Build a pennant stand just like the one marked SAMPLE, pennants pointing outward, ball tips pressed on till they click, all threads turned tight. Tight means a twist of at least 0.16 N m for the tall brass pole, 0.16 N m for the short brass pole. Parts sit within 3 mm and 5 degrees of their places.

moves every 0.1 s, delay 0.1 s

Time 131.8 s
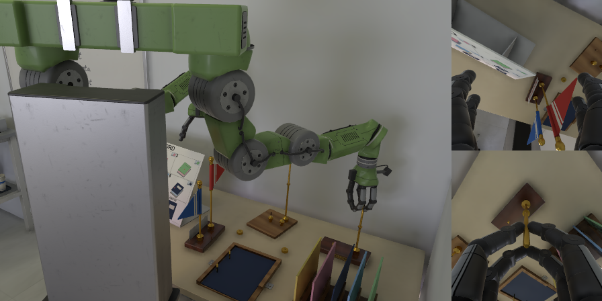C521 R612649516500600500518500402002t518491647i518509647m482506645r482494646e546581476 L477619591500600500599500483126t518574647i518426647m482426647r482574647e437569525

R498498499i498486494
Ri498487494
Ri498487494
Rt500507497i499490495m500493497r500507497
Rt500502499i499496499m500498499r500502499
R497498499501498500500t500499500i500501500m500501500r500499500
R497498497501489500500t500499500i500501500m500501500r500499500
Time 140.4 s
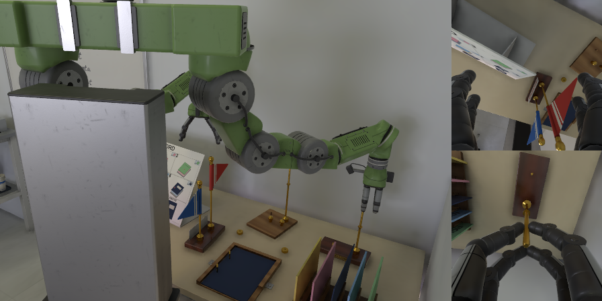C521 R621650515500600500543500590003t518491647i518509647m482506646r482494646e552587477 L477619591500600500599500483126t518574647i518426647m482426647r482574647e437569525

R495499496500526500500t500508497i499490496
R496498497500518499500i499490496r500508496
R498499498500509500500i499489495m500491496r500509496
R498499499500503500500i499489495
Ri499488495
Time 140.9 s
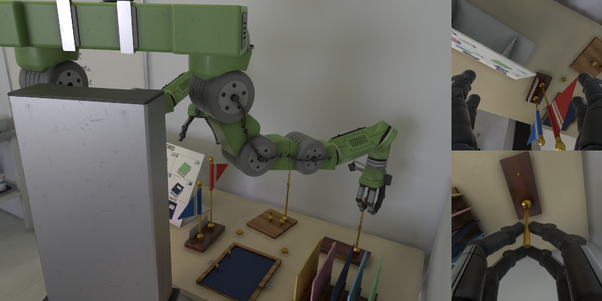C521 R620650513500600500574500567002t518491647i518509647m482506645r482494646e551587476 L477619591500600500599500483126t518574647i518426647m482426647r482574647e437569525

Rt501508496i499488495
R499499499500501500500i499488495r500510496
R498499498500506500500i499488495
R497498498500512500500i499488495
R496499497500521500500i499488495m500490496
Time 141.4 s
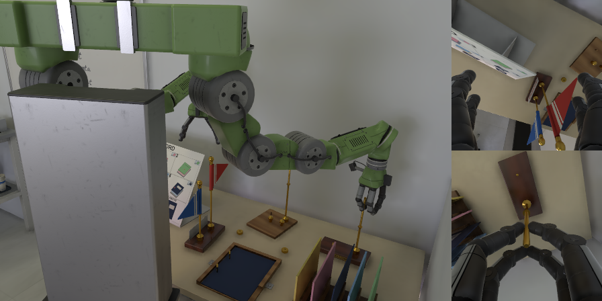C521 R619650513500600500578500563002t518491646i518509647m482506645r482495646e551586476 L477619591500600500599500483126t518574647i518426647m482426647r482574647e437569525

R495499497500528499500i498488495
R494498497500532499500i498488495
R493498498501532500500i498488495
R494499498501532500500i498488495
R494499498500532500500i498488495
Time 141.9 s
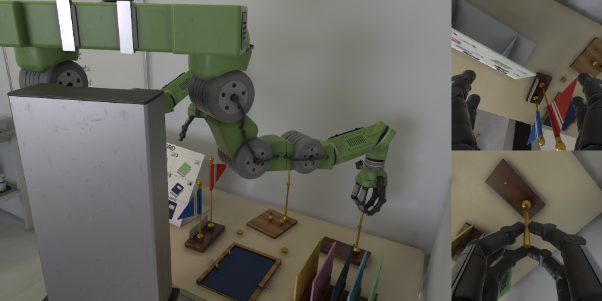C521 R617650512500600501599499516002t518491646i518509647m482506646r482495646e549586475 L477619591500600500599500483126t518574647i518426647m482426647r482574647e437569525

R493499499500532500500t500507497i498490496m500492496r500508496e497499501
R494499500500531500500t500508497i499489496m500491496r500509496e498500501
R495499500500525500500t500507497i499490496m500492496r500508496e498500501
R496499500500518500500t500506497i499491496m500493497r500507497
R497499499500510500500t500504499i498495498m500497499r500503499
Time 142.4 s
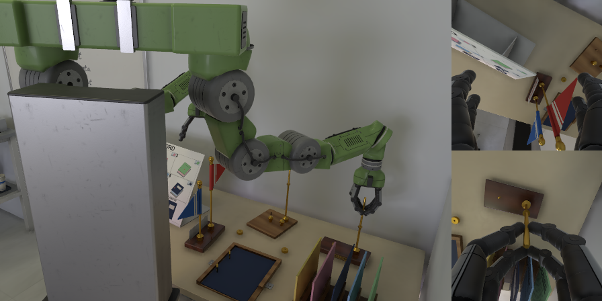C521 R615650512500600500594500466002t518491646i518509647m482506646r482494646e547585475 L477619591500600500599500483126t518574647i518426647m482426647r482574647e437569525

Ri498495498
Ri498495498
Ri498495498r500504498
Rt501505498i498494498m500496498
R497499499500505500500t501504498i498494498
R497499499500511500500i498494498
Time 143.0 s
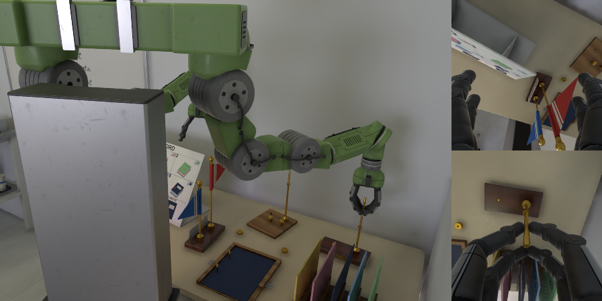C521 R615650512500600500592500460003t518491647i518510647m482507646r482494646e547585475 L477619591500600500599500483126t518574647i518426647m482426647r482574647e437569525

R496499500500520499500i498494497
R495499502500526499500i498494497
R495499502500529500500t500505498i498494498
R495499503500530500500i498494498
R496498503500530500500t500506497i499492497m500494497r500506497
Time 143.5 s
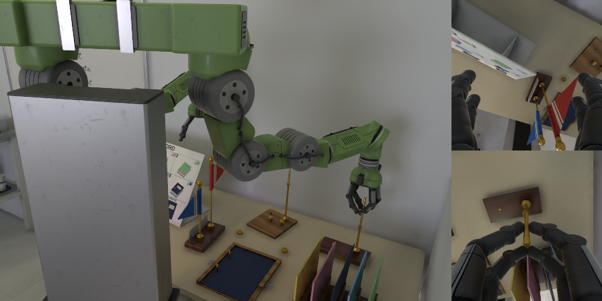C521 R613650513500600500568500427003t519491647i518510647m482507646r482494646e546584475 L477619591500600500599500483126t518574647i518426647m482426647r482574647e437569525

R496499503501530500500i499492497
R497499503501529499500i499491496m500493497r500507497
R498498503500528499500i499490496
R498498502500523500500t500506498i499490496
R498498502500517500500t500507497i499490496
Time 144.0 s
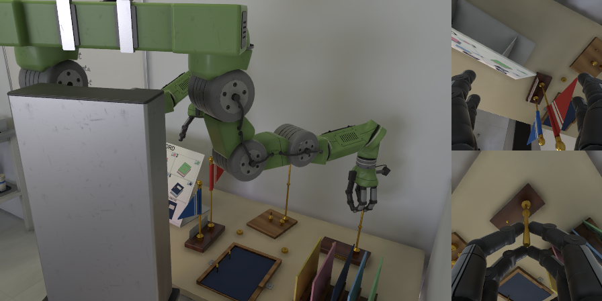C521 R612650515501600500523500403003t518491646i518509647m482506646r482494646e545581476 L477619591500600500599500483126t518574647i518426647m482426647r482574647e437569525

Ri499490496m500492497r500508497
R499499500500503500500i499490496
Ri499490496
Ri499490496r500508496
Rt501506498i499492497m500494497r500506497
Rt500502499i500497499m500498499r500502499
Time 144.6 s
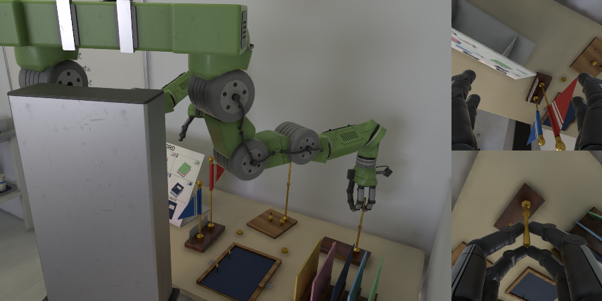C521 R612650516500600500512500401003t518490647i518510647m482507646r482494646e546580476 L477619591500600500599500483126t518574647i518426647m482426647r482574647e437569525

Rt500499500i500501500m500501500r500499500
Rt500499500i500501500m500501500r500499500
Rt500498500i500502500m500502500r500498500
Rt500498500i500502500m500502500r500498500
Rt500494500i500506500m500507500r500493500
Rt500494500i500507500m500509501r500490501
R498498499
Rr500495500
Ri500501500m500502500
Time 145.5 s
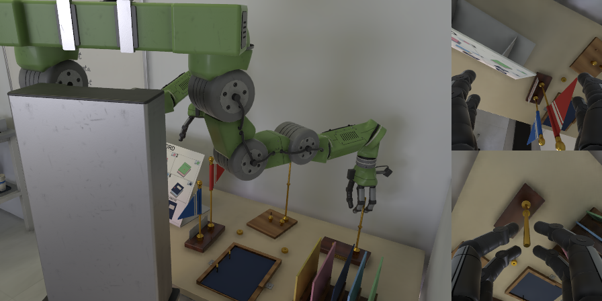C521 R612650516500600500512500401019t518483647i518518647m482516647r482483647e546580476 L477619591500600500599500483126t518574647i518426647m482426647r482574647e437569525

Rr500499500
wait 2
R498489499t500494500i500505500m500506500r500495500e500499501
R498478499500499499500t500490500i500510500m500510500r500490500e499497500
R497465498500496498500
R494459497499491498500m500506500
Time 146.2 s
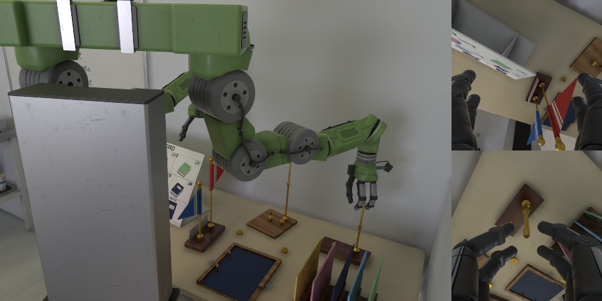C521 R612644516501600500513500401033t518475647i518524647m482524647r482476647e545580476 L477619591500600500599500483126t518574647i518426647m482426647r482574647e437569525

R488467495496481496500
R484480495494471494500
R481492496492465493500
R480499499491462492500
R479507504489461492500
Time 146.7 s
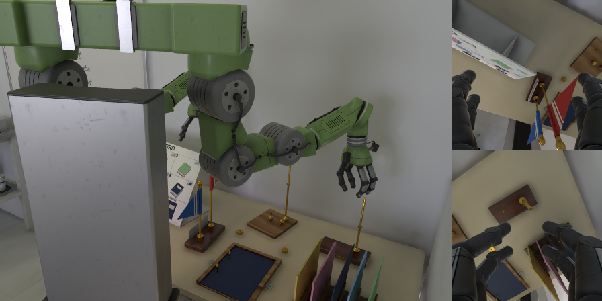C521 R606632514513599495554488416040t518473647i518528647m482528647r482472647e536580474 L477619591500600500599500483126t518574647i518426647m482426647r482574647e437569526

R479513509487462493500
R480519514485462494500
R480524517484463494500
R480531518483463495500
R480536516482463496500
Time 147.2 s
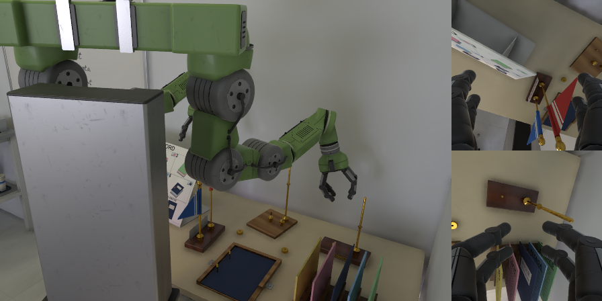C521 R596642520532594486590465474040t518472647i518528647m482528647r482472647e524591473 L477619591500600500599500483126t518574647i518426647m482426647r482574647e437569526

R482539513481464496500
R484542509480465496500
R490542504479466497500
R498540499478466497500
R509536494476467497500
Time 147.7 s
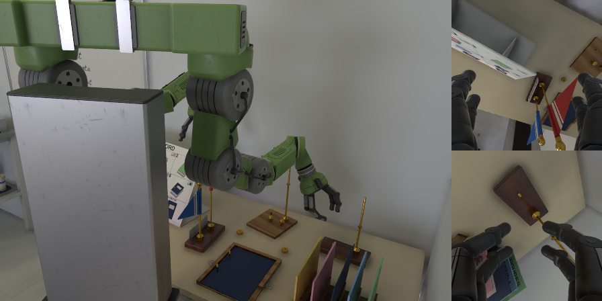C521 R590663525550584480581463545040t518472647i518528647m482528647r482472647e516601474 L477619591500600500599500483126t518574647i518426647m482426647r482574647e437569525

R518532490475468498500
R529525489474470499500
R536521488475473499500
R532514490480479499500
R523508492487486499500
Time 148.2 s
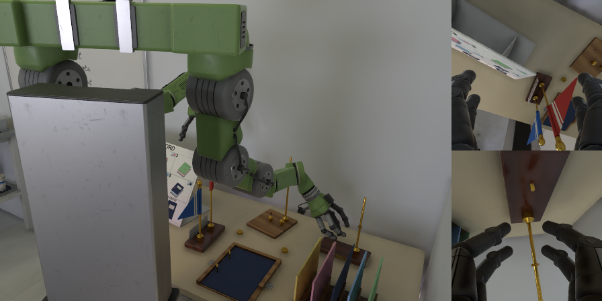C521 R604677521565572475543493590040t518472647i518528647m482528647r482472647e519606477 L477619591500600500599500483126t518574647i518426647m482426647r482574647e437569525

R512502495494493499500
hold
hold
R499498499
R500498499500500500500
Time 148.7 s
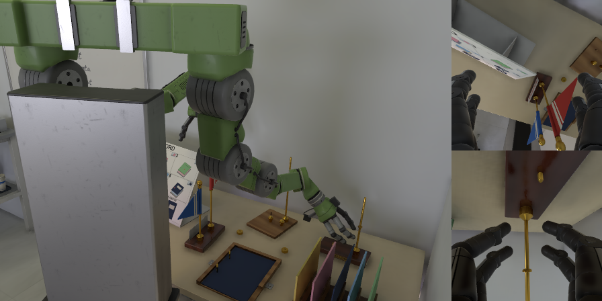C521 R608679520568569475535500594040t518472647i518528647m482528647r482472647e522606478 L477619591500600500599500483126t518574647i518426647m482426647r482574647e437569525

hold
R500500499500498500500t500502500i500496499m500497500r500503500
R500501497500495500500t500506499i500491498m500492498r500508498
R501503494500490500500t500502499i500497499m500498499r500502499
R503505492500485500500t501500500i500501500m500501500r500499500
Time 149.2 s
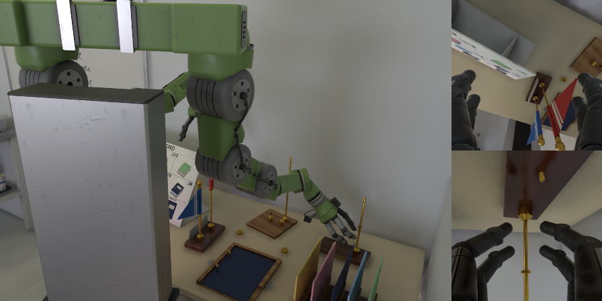C521 R609679519569569478530500595031t518476646i518523646m482524646r482476646e521607477 L477619591500600500599500483126t518574647i518426647m482426647r482574647e437569525

R504506491500482500500i500503501m500503501r500497501
R506506492500480500500t500499501
R506507493500480499500
R506507495501480499500
R506507496501480500500
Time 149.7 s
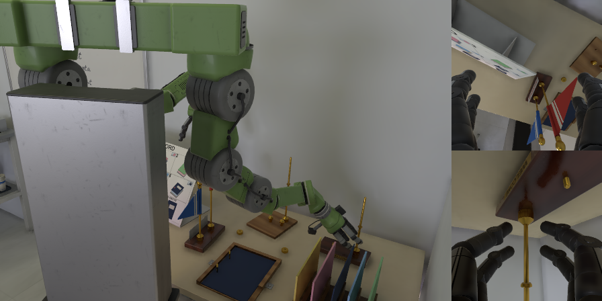C521 R613683517572569501498501600035t518474647i518526647m482526647r482474647e516611466 L477619591500600500599500483126t518574647i518426647m482426647r482574647e437569525

R507507497500480500500
R507508497500482500500
R509508499500486500500
R509507500500491500500
R507506501
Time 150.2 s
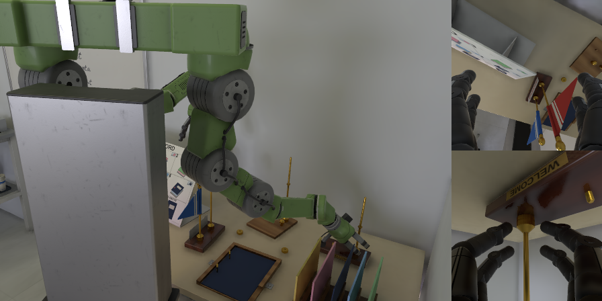C521 R617687517568570523468500595035t518474647i518526647m482526647r482474647e517611461 L477619591500600500599500483126t518574647i518426647m482426647r482574647e437569526

R503504500
hold
R499499499
hold
hold
Rt500506500i500495500m500495500r500505500
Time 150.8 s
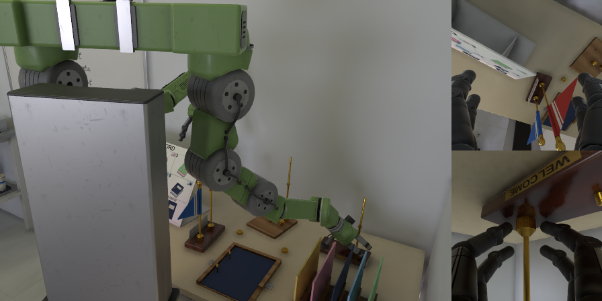C521 R619689517568570524467500594035t518474647i518526647m482526647r482474647e520611462 L477619591500600500599500483126t518574647i518426647m482426647r482574647e437569526

hold
Rt500506500i500495500m500495500r500505500
Rt500506500i500495500m500495500r500505500
Rt500501500i500495500m500495500r500505500
Ri500495500m500495500r500505500
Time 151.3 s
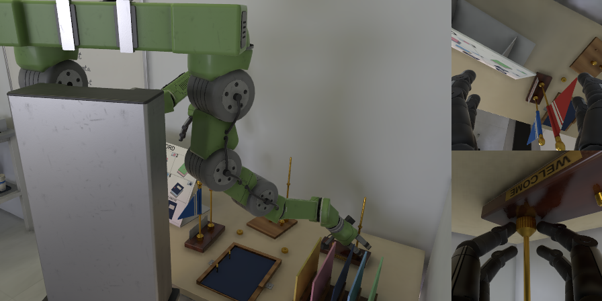C521 R619689517568570524467500594024t518481647i518520647m482520647r482480647e520611462 L477619591500600500599500483126t518574647i518426647m482426647r482574647e437569526

Ri500499499m500495500r500505500
Ri500500499m500495500r500505500
Rm500495500r500505500
Rm500495500r500505500
Rm500495500r500505500
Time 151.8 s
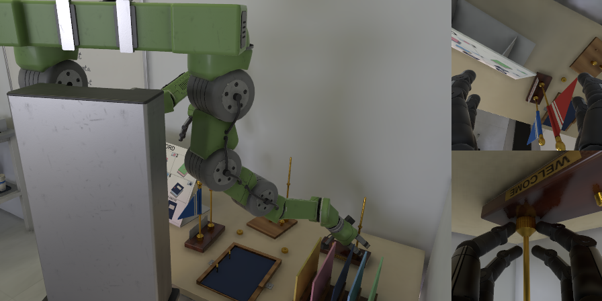C521 R619689517568570524467500594024t518480647i518520647m482513647r482487647e520611462 L477619591500600500599500483126t518574647i518426647m482426647r482574647e437569526

Rm500495500r500505500
Rm500495500r500505500
Rt500502499m500499499r500501499
Rt500512496i500485495m500486493r500514493
Rt500522491i500471487m500474484r500526484
Rt500528486i500463479m500466476r500534476
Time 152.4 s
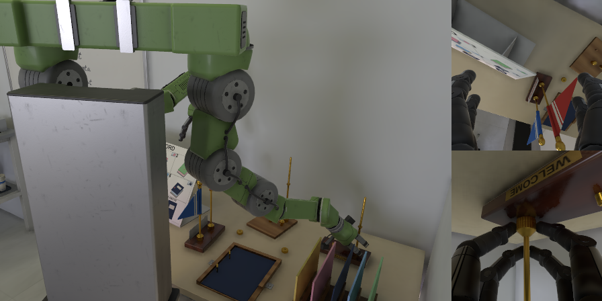C521 R619689517568570524467500594020t518482647i518518646m482506645r482494645e520611462 L477619591500600500599500483126t518574647i518426647m482426647r482574647e437569526

Rm500468477r500532477
Rt500527486m500467478r500533478
Ri500464480
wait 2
R498498500500504499500
R498498500500508499500
R499498500501511500500
R499498500501511500500
